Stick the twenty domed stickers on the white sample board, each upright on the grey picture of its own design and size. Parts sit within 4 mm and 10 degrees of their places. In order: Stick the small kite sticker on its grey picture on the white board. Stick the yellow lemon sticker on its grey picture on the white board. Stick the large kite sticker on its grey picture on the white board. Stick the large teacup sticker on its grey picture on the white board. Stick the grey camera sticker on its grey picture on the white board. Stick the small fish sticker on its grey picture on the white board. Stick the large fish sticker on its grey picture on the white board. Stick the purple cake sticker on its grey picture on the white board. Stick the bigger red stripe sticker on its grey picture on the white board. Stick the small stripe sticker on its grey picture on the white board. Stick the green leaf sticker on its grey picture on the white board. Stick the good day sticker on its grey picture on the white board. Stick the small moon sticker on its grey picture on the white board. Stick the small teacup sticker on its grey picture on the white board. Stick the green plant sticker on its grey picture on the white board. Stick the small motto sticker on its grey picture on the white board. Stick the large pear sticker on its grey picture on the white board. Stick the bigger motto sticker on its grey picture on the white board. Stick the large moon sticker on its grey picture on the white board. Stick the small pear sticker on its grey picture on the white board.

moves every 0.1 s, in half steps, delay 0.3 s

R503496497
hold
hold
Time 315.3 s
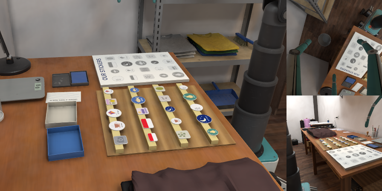C530 R495592653500600500516500401175t500404700i583548700m417548700e575522699

hold
R503498500
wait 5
R503502497e503512500
R503516497e503532497
R503536497e503554497
R503554497e504570495
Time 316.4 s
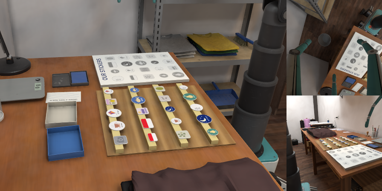C530 R495592654500600500516500401175t500404700i583548700m417548700e575522699

R501558498e503574497
R503558500e503574497
R503556500e503572497
R503546497e503568497
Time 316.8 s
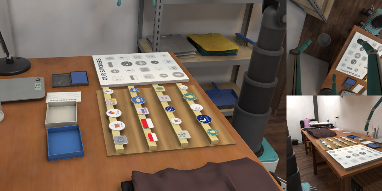C530 R495598653500600500516500401175t500404700i583548700m417548700e575529698

R503530497e500560497
hold
hold
hold
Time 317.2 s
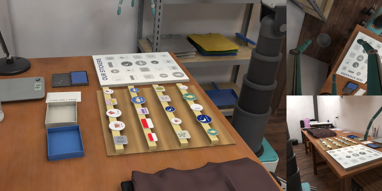C530 R495607654500600500516500401175t500404700i583548700m417548700e575542698

hold
hold
hold
B500503501
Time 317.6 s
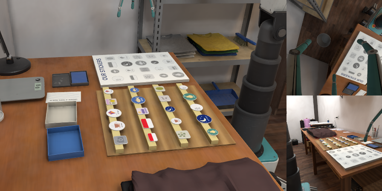C530 R495609654500600500516500401175t500404700i583548700m417548700e575546697

B501512504
B503526507
B505540511
B506551515
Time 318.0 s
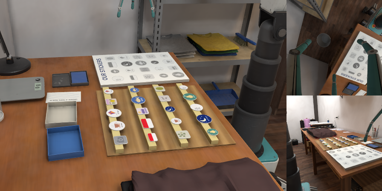C530 R495610653500600500516500401175t500404700i583548700m417548700e575546697

B506558517
B506562518
B506563519
B506561518
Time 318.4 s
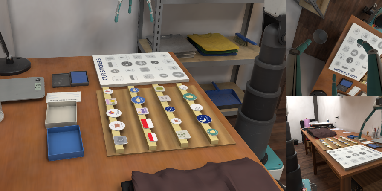C530 R493610630500600500520500402175t500404700i583548700m417548700e571547680

B506555517
B505547514
B504536511
B503524508
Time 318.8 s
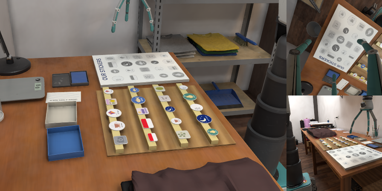C530 R492609594500600500525500403175t500404700i583548700m417548700e568547649

B502510504
hold
hold
hold
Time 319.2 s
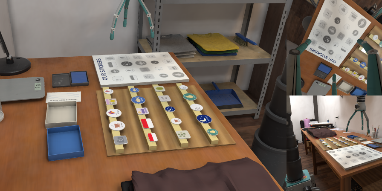C530 R492609577500600501528500404175t500404700i583548700m417548700e567546631

hold
hold
hold
hold
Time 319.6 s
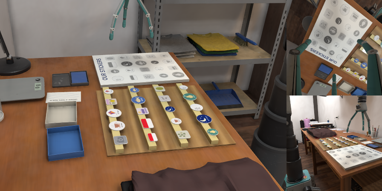C530 R491610579501600500528499404175t500404700i583548700m417548700e567546631

hold
hold
hold
R501498496
